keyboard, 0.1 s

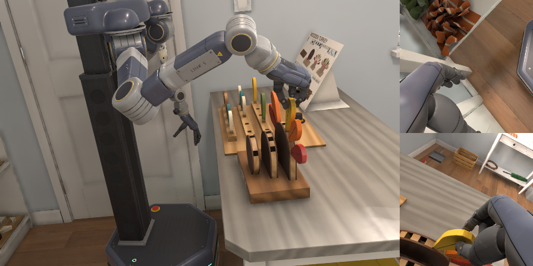R 198 303 832, 5 96 26, 100 -5 0, 4, tips 15 33 124, 16 59 125, 7 45 62, -11 43 56, -22 42 51. L -154 748 1670, -42 91 6, -90 -42 12, 96, tips 15 12 123, 21 -106 124, 4 -106 125, -13 -107 122, -28 -104 102. Base. Camera 1310, -4 40 92, 99 11 0

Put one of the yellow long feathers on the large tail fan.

R> r3 s1 z7 thumb 0 -4 0 index 0 5 0 middle 0 0 2 ring 0 -1 1 little 0 -1 1
